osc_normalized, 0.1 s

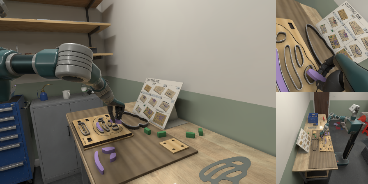R 550 -68 95, 0 -2 -100, 87 49 -1, 13, tips 15 33 124, 23 61 125, 6 61 125, -10 42 56, -22 42 51. Base. Camera 244 -917 416, 46 87 -19, 88 -48 -5

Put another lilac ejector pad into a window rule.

[-0.003, 0.114, 0.001, 0.002, -0.002, -0.190, 1.00, 0.000, 0.000, 0.000, 0.000, 0.000, 0.000, 0.000, 0.000, 0.000, 0.000, 0.000, 0.000, 0.000, 0.000, 0.000, 0.000, 0.000, 0.000]
